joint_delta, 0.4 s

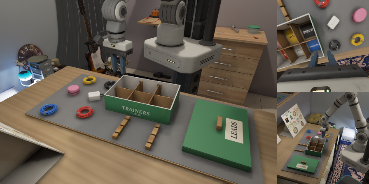R joints -12 23 125 0 32 -3, 468 90 118, 0 0 -100, 27 -96 0, 31. Torso joints 484. Camera 858 672 456, -54 -64 -54, -76 65 -1

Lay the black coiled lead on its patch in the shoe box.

R607513504498485504500
